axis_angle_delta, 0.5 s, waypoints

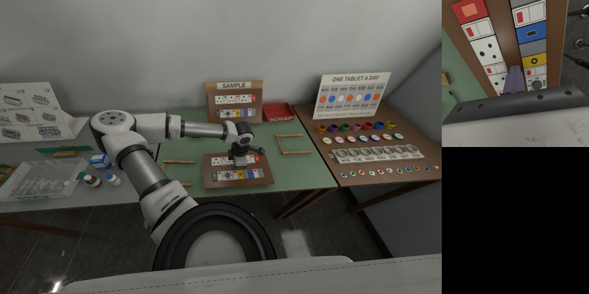R 583 -106 51, 0 0 -100, -100 0 0, 0. Base. Head -4 53. Camera 243 -5 648, 61 -5 -79, -8 -100 0

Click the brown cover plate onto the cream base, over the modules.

position: 0.0 0.0 0.6; rotation: 0.27 0.95 -0.12 0.2; gripper: 0.0
base: 0.0 0.0 0.0
head: -0.1 0.0
